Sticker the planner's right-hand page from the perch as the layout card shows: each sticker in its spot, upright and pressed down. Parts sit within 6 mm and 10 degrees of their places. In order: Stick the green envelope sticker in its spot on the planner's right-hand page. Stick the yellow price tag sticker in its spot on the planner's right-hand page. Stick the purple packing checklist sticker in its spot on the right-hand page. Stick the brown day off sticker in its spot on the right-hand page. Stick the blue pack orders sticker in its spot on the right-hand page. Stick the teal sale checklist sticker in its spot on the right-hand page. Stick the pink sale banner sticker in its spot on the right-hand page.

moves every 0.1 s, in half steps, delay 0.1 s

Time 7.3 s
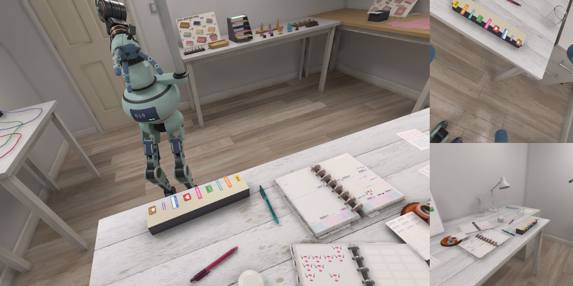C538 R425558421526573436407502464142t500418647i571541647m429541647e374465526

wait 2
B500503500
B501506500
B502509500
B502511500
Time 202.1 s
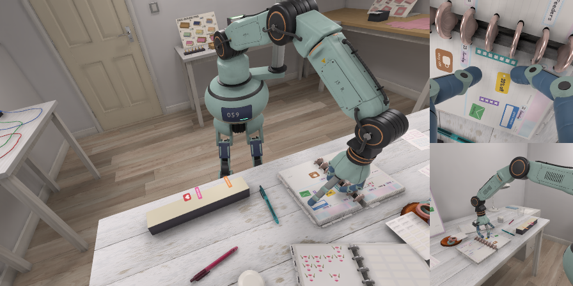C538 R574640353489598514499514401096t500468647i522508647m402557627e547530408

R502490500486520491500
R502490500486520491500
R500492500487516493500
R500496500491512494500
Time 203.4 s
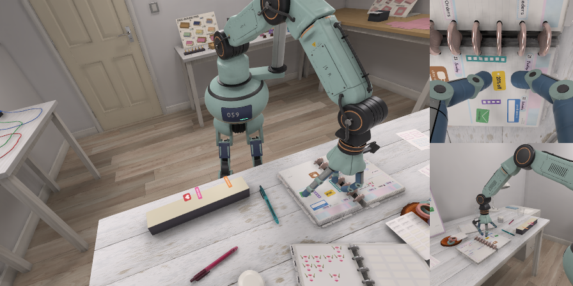C538 R575637353500600501480500402085t500481648i518510647m402557627e544518411

hold
hold
hold
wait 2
R500502500496510499500
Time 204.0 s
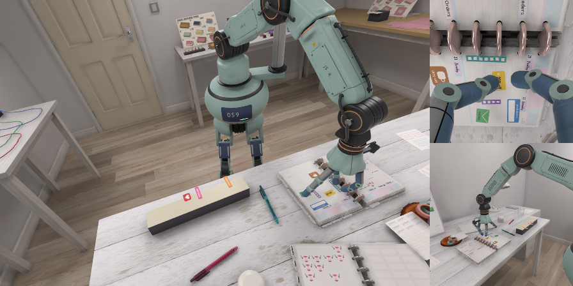C538 R575637353500600501480500402081t500488647i518510647m402557627e544518411

R502504498494522501500
R504506499494528501500
R504508501492532498500
R502506500493532496500
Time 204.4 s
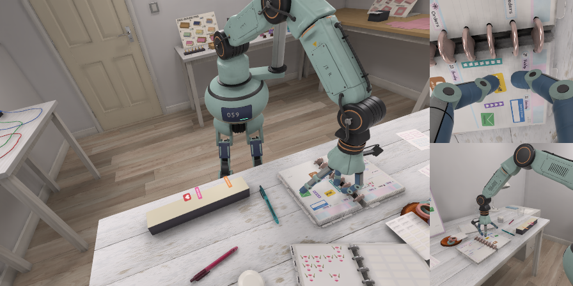C538 R576638353499600496464497407081t500488647i518510647m402557627e544518412

R502506500493532496500
R504506499493532496500
R504506499493532496500
R504506501493532496500
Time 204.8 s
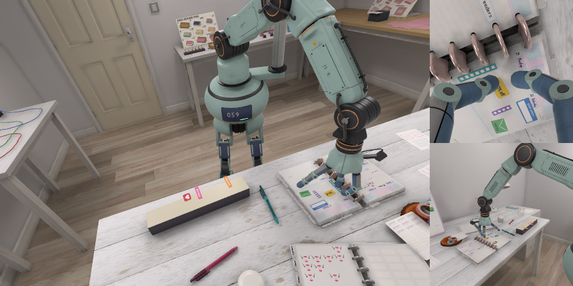C538 R577640352501600491442493419081t500488647i518510647m402557627e545517412

R504506501493532494500
R504510501495528495500
R502512500495524495500
R500516502497514497500
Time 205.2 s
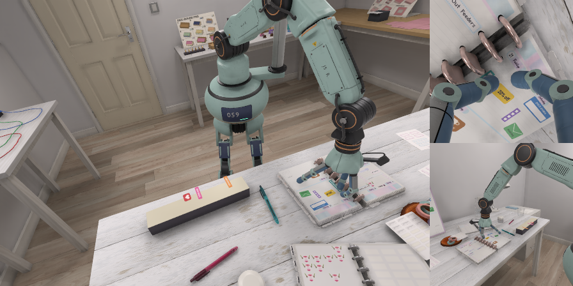C538 R578641352502599486425493435081t500488647i518510647m402557627e545516413

R499516506
R497510512
R493506521t500498501
R491504525t500495503
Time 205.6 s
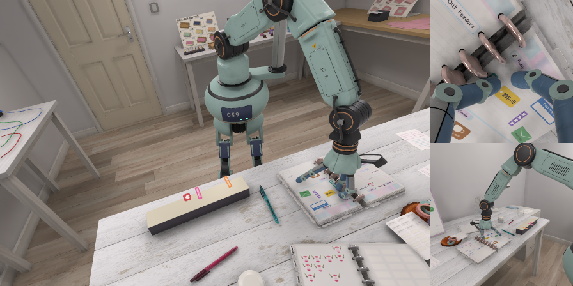C538 R577643354503599485422493438079t500491645i518510647m402557627e546517413

R490504526t500492504
R490506526t500489505
R493506523t500487506
R495506515t500486506
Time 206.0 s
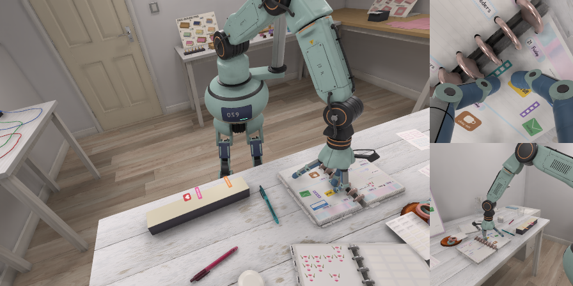C538 R576643359503599484422493438080t500489646i518510647m402557627e545513414

hold
Rt500487504
Rt500488503
R499508506t500489502
R492498508502502502500t500491501
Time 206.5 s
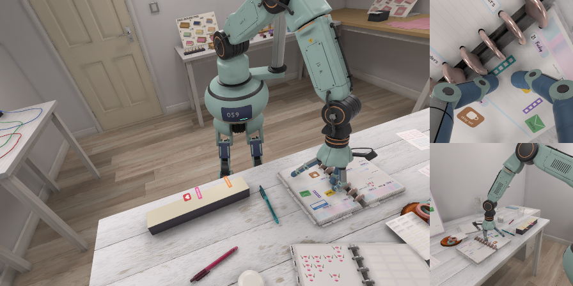C538 R575643360503599485422493438081t500487647i518510647m402557627e545512415

R481486514501504504500t500493502
R470486524498506508500t500501500
R462494533498508510500t500506499
R462500535500508508500t500507499
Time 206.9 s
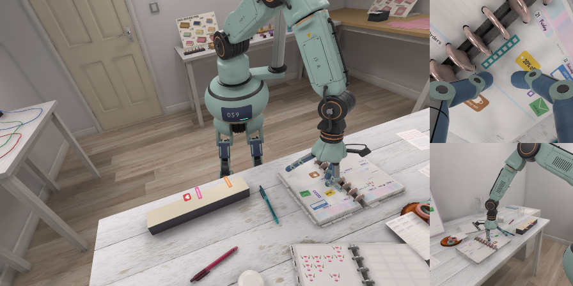C538 R570641364498599484420489441085t500482648i518510647m402557627e544509417

R464502531501508506500
R477508520499506504500
R492516508
R505514503
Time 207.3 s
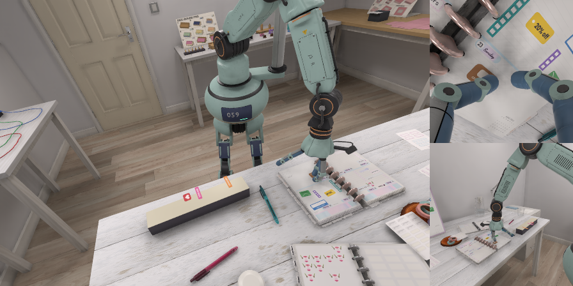C538 R564642370494599484418486445081t500488647i518510647m402557627e542506418

R514508503500500502500
R517506506
R519504506t500493503
Rt500489504
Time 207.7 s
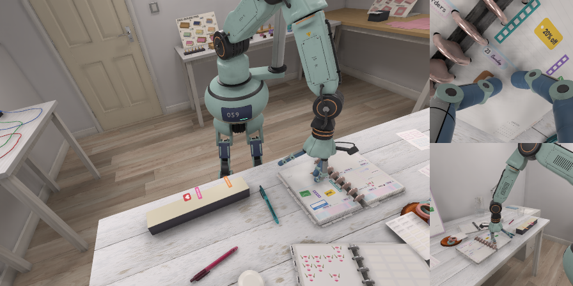C538 R566644371493598484418486445078t500492645i518510647m402557627e544507418

Rt500485506
R502504500t500483506
Rt500482507
R502502500
